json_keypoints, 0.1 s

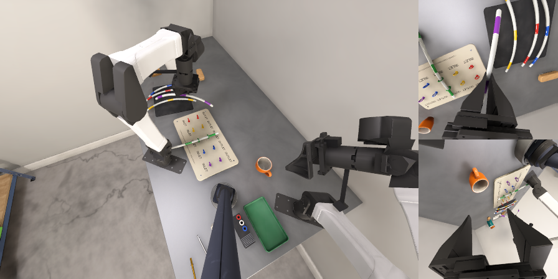R 149 -184 178, 24 67 -71, -73 60 32, 75. L 318 328 164, 8 12 -99, 97 21 10, 8. Camera -98 23 628, 46 17 -87, 35 -94 0
{"right": {"points": [120.3, -264.0, 263.3, 183.4, -212.4, 163.2, 113.7, -155.5, 193.7]}, "left": {"points": [308.1, 313.9, 283.1, 331.3, 331.0, 165.8, 304.2, 325.3, 162.9]}}

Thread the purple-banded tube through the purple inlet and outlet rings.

{"right": {"points": [120.2, -263.9, 263.3, 183.5, -212.4, 163.3, 113.7, -155.5, 193.7]}, "left": {"points": [292.0, 283.5, 285.1, 313.5, 296.8, 167.4, 293.6, 296.1, 165.3]}}
